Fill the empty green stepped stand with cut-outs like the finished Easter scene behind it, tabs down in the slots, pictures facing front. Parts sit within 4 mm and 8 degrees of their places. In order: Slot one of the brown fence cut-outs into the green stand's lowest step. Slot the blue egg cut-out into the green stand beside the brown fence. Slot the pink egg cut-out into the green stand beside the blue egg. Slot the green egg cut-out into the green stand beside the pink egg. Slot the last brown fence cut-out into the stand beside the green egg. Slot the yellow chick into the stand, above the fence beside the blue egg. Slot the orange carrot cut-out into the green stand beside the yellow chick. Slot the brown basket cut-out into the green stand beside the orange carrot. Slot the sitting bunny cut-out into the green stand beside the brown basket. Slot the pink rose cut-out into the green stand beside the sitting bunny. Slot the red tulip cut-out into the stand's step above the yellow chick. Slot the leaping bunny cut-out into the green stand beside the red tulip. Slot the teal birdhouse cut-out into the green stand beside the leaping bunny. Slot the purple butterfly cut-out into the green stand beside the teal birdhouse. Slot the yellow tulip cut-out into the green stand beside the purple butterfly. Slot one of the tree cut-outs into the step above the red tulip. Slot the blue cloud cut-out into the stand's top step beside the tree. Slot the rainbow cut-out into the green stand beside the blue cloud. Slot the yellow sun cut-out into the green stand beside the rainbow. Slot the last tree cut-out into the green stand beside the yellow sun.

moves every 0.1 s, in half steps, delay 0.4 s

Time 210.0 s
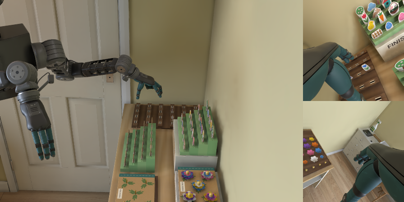C532 R424671465500600499549500413096t515488623i521606624m504606625r487607622e323648481 L502736645513599505401513495096t515512623i524394624m506394625r490460566e389715672

hold
hold
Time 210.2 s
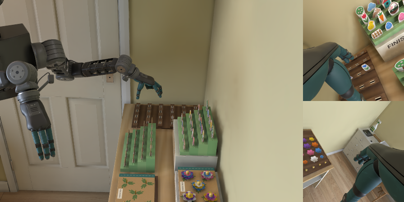C532 R424671465500600499549500413096t515488623i521606624m504606625r487607622e323648481 L502736645513599505401513495096t515512623i524394624m506394625r490460566e389715672

done
